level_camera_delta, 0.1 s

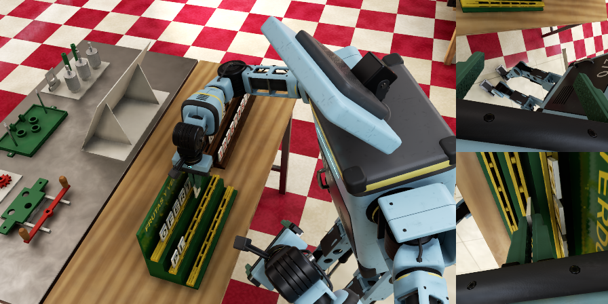R -147 1084 883, 1 100 0, -95 1 32, 4. L 49 839 504, -14 71 69, 65 -46 60, 110. Base. Camera 1253, -3 73 68, 100 4 0

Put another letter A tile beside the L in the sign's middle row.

R487510439499500501496 L500500500500500500500 B500500500
